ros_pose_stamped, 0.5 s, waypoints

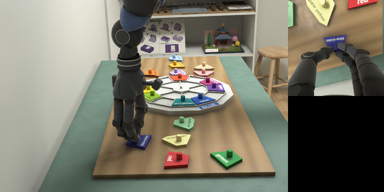R 681 283 43, 0 0 -100, 6 100 0, 5, tips 0 -16 176, 15 14 178, -15 9 178. Base. Camera 265 1132 510, 38 -85 -36, -92 -39 -4
pose: {position: {x: 0.6814, y: 0.2834, z: 0.0432}, orientation: {x: -0.029, y: -1.000, z: -0.001, w: 0.001}}
gripper: {position: 0.0055}
thumb: {thumb_x: 0.0000, thumb_y: -0.0164, thumb_z: 0.1765}
index: {index_x: 0.0152, index_y: 0.0139, index_z: 0.1782}
middle: {middle_x: -0.0152, middle_y: 0.0091, middle_z: 0.1782}
base: {forward: 0.0000, left: 0.0000, turn_left: 0.000}

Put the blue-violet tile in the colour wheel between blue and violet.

pose: {position: {x: 0.6815, y: 0.2828, z: 0.0418}, orientation: {x: -0.029, y: -1.000, z: 0.000, w: 0.001}}
gripper: {position: 0.0000}
thumb: {thumb_x: 0.0000, thumb_y: -0.0033, thumb_z: 0.1714}
index: {index_x: 0.0152, index_y: 0.0003, index_z: 0.1740}
middle: {middle_x: -0.0152, middle_y: 0.0007, middle_z: 0.1743}
